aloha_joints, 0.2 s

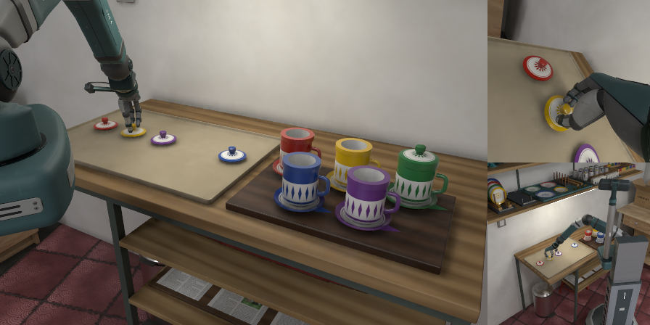R joints -65 62 80 2 0, 336 622 35, 0 0 -100, 42 91 0, 29, tips 15 24 124, 21 68 125, 4 69 126. Torso joints 734. Base. Camera 162 -597 484, 37 82 -44, 91 -41 0
[-1.131, 1.074, 1.391, 0.033, -0.001, 0.31, 0.015, 0.024, 0.124, 0.021, 0.068, 0.125, 0.004, 0.069, 0.126, 0.734, 0.000, 0.000, 0.000]

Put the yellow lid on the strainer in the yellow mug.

[-1.131, 1.073, 1.392, 0.033, -0.001, 0.20, 0.015, 0.029, 0.124, 0.021, 0.064, 0.125, 0.004, 0.063, 0.126, 0.734, 0.000, 0.000, 0.000]
